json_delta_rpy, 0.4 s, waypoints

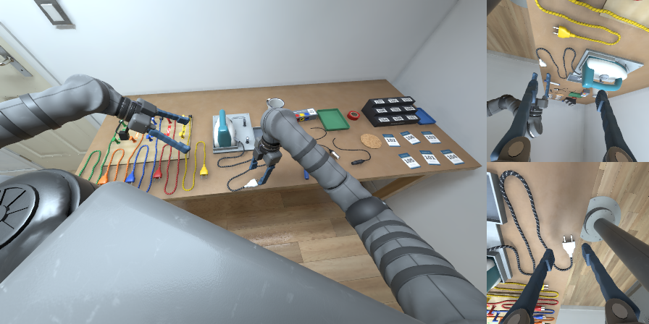R 404 103 854, -14 11 -98, -66 -76 0, 60. L 372 374 995, 41 -58 -71, 82 57 0, 124. Camera 85 28 1415, 51 22 -83, 40 -92 0

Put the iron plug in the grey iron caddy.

{"right": {"position": {"x": -10.7, "y": 6.4, "z": -45.1}, "rotation": {"roll": 0.0, "pitch": -0.2, "yaw": -1.7}, "grip": 0.37}, "left": {"position": {"x": 0.1, "y": 0.0, "z": 0.0}}}
